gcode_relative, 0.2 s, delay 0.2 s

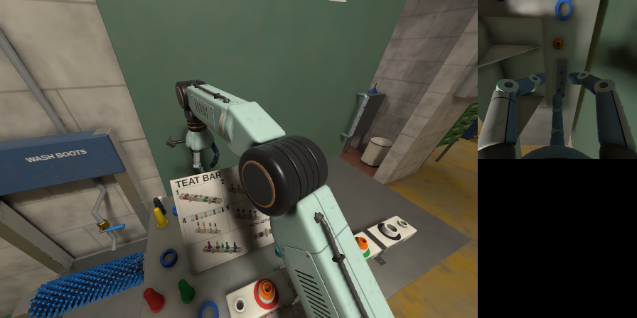R 558 131 220, -1 -1 -100, 88 -48 0, 40, tips 0 -28 146, 24 14 146, -24 14 147. Base. Camera 71 178 575, 77 -29 -56, -36 -93 0

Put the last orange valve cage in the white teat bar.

G91 G1 X-0.5 Y9.1 Z-48.0 A-0.2 B0.4 C-1.7 S39.9
